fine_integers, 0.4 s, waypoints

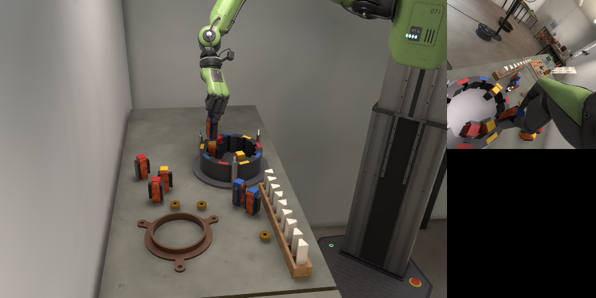R 483 -448 189, 18 -16 -97, 50 87 -5, 7, tips 16 32 123, 15 62 125, 7 45 63, -10 43 56. Base. Camera 1377 206 725, -71 -49 -50, -57 82 2
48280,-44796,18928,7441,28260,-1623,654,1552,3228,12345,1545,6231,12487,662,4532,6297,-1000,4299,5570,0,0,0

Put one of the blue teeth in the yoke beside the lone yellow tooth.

44735,-38075,18826,760,29124,-135,0,2035,6804,10515,2334,2426,10384,658,4457,6366,-996,4222,5646,16,0,-5
